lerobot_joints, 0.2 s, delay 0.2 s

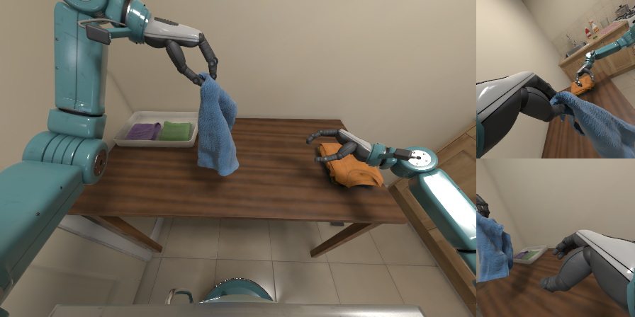R joints 17 49 -5 100 114 -49 3, 496 -238 1003, -3 92 -40, 97 12 20, 56, tips 15 11 124, 21 82 125, 4 83 125. L joints 77 17 -20 85 83 -96 -17, 530 76 1192, -1 -35 -94, -31 89 -33, 2, tips 19 -41 123, 20 -61 125, 4 -56 124. Torso joints 300. Base. Head 0 49. Camera 149 0 1353, 66 0 -75, 0 -100 0
{"right_j1.pos": 16.9, "right_j2.pos": 48.7, "right_j3.pos": -4.9, "right_j4.pos": 100.2, "right_j5.pos": 113.6, "right_j6.pos": -49.5, "right_j7.pos": 3.2, "right_grip.pos": 59, "right_thumb_x.pos": 14.7, "right_thumb_y.pos": 11.3, "right_thumb_z.pos": 124.0, "right_index_x.pos": 20.7, "right_index_y.pos": 82.2, "right_index_z.pos": 125.1, "right_middle_x.pos": 3.8, "right_middle_y.pos": 82.8, "right_middle_z.pos": 125.4, "left_j1.pos": 77.4, "left_j2.pos": 16.8, "left_j3.pos": -20.5, "left_j4.pos": 84.5, "left_j5.pos": 83.5, "left_j6.pos": -95.9, "left_j7.pos": -17.3, "left_grip.pos": 2, "left_thumb_x.pos": 19.2, "left_thumb_y.pos": -41.5, "left_thumb_z.pos": 122.5, "left_index_x.pos": 20.3, "left_index_y.pos": -60.6, "left_index_z.pos": 125.4, "left_middle_x.pos": 4.3, "left_middle_y.pos": -55.8, "left_middle_z.pos": 124.1, "t1.pos": 300.3, "forward.pos": 0.0, "left.pos": 0.0, "turn_left.pos": 0.0, "pan.pos": 0.0, "tilt.pos": 48.7}

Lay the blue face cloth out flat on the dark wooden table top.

{"right_j1.pos": 17.6, "right_j2.pos": 46.1, "right_j3.pos": -5.1, "right_j4.pos": 97.2, "right_j5.pos": 115.4, "right_j6.pos": -50.5, "right_j7.pos": 1.7, "right_grip.pos": 59, "right_thumb_x.pos": 14.8, "right_thumb_y.pos": 11.0, "right_thumb_z.pos": 124.0, "right_index_x.pos": 20.7, "right_index_y.pos": 82.4, "right_index_z.pos": 125.1, "right_middle_x.pos": 3.8, "right_middle_y.pos": 83.4, "right_middle_z.pos": 124.7, "left_j1.pos": 79.9, "left_j2.pos": 14.1, "left_j3.pos": -20.2, "left_j4.pos": 76.3, "left_j5.pos": 90.6, "left_j6.pos": -101.1, "left_j7.pos": -30.5, "left_grip.pos": 0, "left_thumb_x.pos": 17.5, "left_thumb_y.pos": -54.4, "left_thumb_z.pos": 117.3, "left_index_x.pos": 20.1, "left_index_y.pos": -47.1, "left_index_z.pos": 120.5, "left_middle_x.pos": 4.5, "left_middle_y.pos": -52.3, "left_middle_z.pos": 122.5, "t1.pos": 300.3, "forward.pos": 0.0, "left.pos": 0.0, "turn_left.pos": 0.0, "pan.pos": 0.1, "tilt.pos": 48.7}
